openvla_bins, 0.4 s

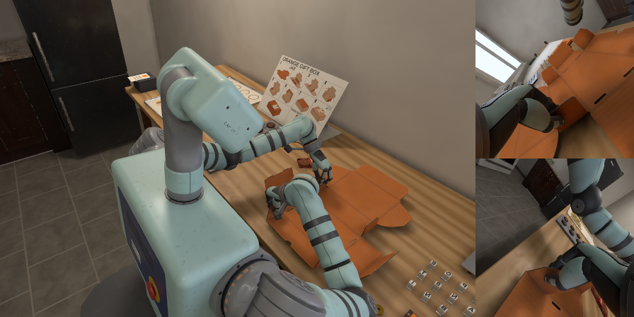R 114 160 949, 4 72 69, -52 -58 63, 0, tips 14 33 104, 19 42 106, 3 45 104. L 295 83 1046, 11 86 50, -59 -35 73, 0, tips 12 -32 104, 19 -42 105, 3 -43 104. Base. Camera 757, 0 -79 -61

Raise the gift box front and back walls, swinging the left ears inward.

149 111 136 134 134 119 0 128 127 129 128 128 128 128 128 128 119 124 120 131 130 125 0 128 128 128 128 128 128 128 128 128 128 128 128
